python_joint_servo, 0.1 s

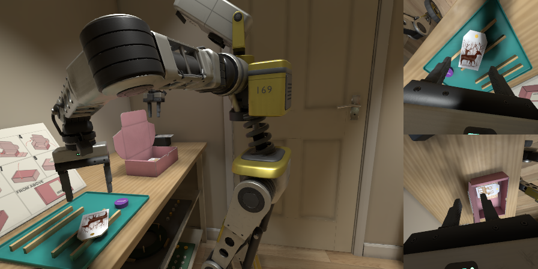R joints 99 16 -100 50 111 -87 -71, 583 -114 1038, -4 17 -98, -97 -23 0, 40. L joints 88 101 -103 118 83 -76 -19, 283 451 913, 0 0 -100, 59 81 0, 80. Torso joints 440. Base. Camera -211 703 1141, 50 -84 -20, -86 -50 -6
right.servo_j([1.736, 0.287, -1.746, 0.869, 1.939, -1.519, -1.243])
right.gripper.move(0.040)
left.servo_j([1.531, 1.769, -1.792, 2.064, 1.455, -1.335, -0.326])
left.gripper.move(0.080)
torso.move(0.440)
base.move(0.000, 0.000, 0.000)

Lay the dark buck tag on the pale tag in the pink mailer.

right.servo_j([1.736, 0.286, -1.746, 0.868, 1.939, -1.519, -1.243])
left.servo_j([1.516, 1.759, -1.808, 2.054, 1.444, -1.307, -0.323])
